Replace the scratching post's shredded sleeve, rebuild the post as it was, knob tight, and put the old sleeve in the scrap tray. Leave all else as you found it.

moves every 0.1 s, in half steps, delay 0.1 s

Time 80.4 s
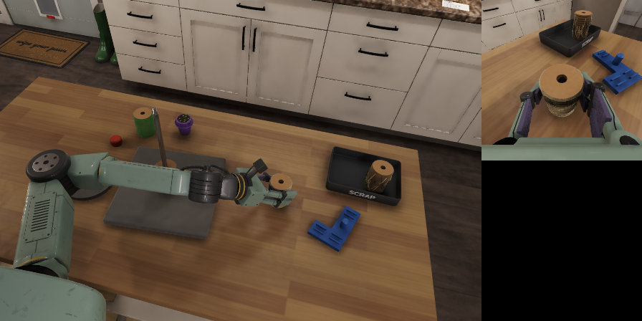C548 R533685397578550538543500410056e396664386

R468414488500510500500
R445418481500518500500
R426438474500524500500
R412446471499528498500
R407448467498530500500
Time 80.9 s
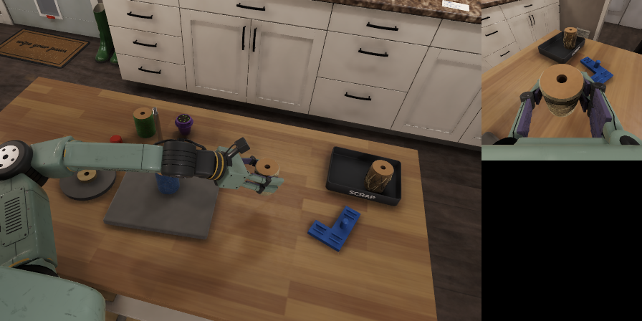C548 R520666392582550526530500405056e383651380

R407446467500530500500
R412444471500528500500
R419436477500522500500
R424426484500516500500
R432416490500510500500
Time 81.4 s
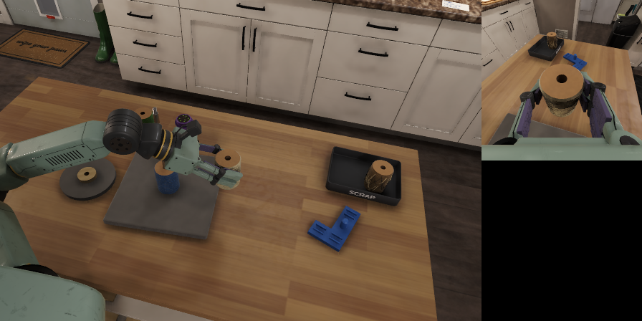C548 R497651385586550507508500400056e363655367

R441410498
R448402504498498500500
R455404510498494500500
R453404517500488500500
R448408527500484500500
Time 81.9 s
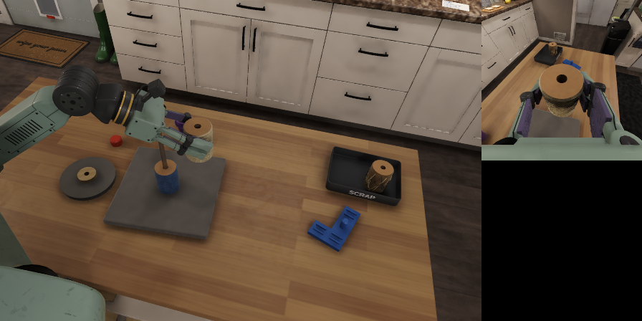C548 R482626385586550507508500400056e358649362

R440418537500480500500
R433430548500474500500
R431448556500470500500
R433462558500468500500
R448474547500474498500
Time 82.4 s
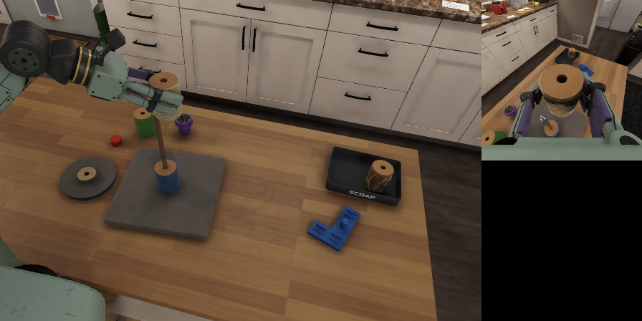C548 R466608397582550526530500405056e354638354

R468484529500484498500
R484494517502490500500
R489502510
R495508505500496500500
R497512503
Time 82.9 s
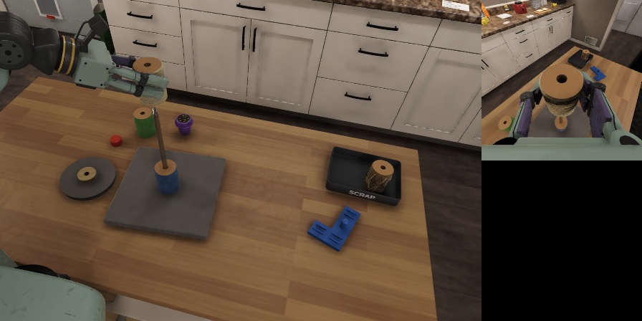C548 R459606403579550536541500409056e351635349

R500510502
hold
hold
hold
R498514500
R498528500
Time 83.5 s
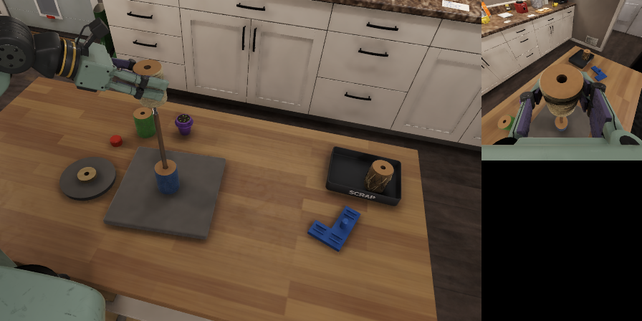C548 R459607403579550536542500409056e350636349

R498534500
R500532500
R500530500
R500526498
R500514500
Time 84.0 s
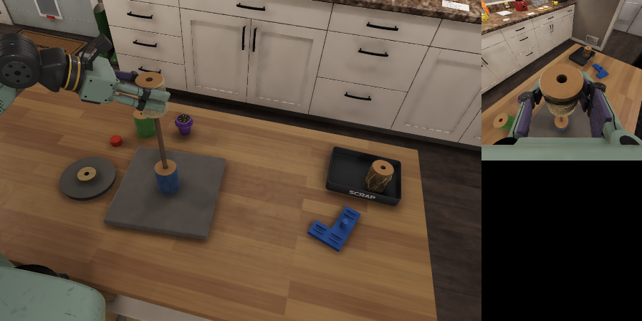C548 R458615403579550536542500409056e348642348

R500504500
hold
hold
R500522500
R500548500
